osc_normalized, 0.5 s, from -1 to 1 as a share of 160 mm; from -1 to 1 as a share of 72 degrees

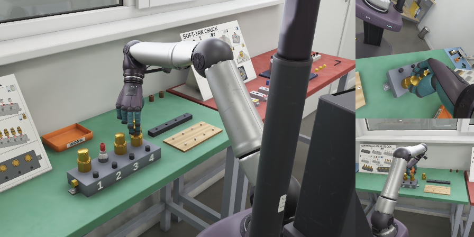R 544 118 100, 0 0 -100, -82 57 0, 23, tips 14 27 124, 24 65 125, 7 66 125, -10 40 66, -21 39 59. Base. Camera -397 541 644, 77 -47 -44, -51 -86 2

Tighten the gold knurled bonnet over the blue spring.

[0.003, 0.004, -0.003, -0.006, -0.005, -0.726, 0.85, 0.006, 0.026, -0.007, -0.003, -0.016, -0.002, 0.001, -0.012, -0.004, 0.001, -0.001, -0.023, 0.006, 0.000, -0.022, 0.000, 0.000, 0.000]
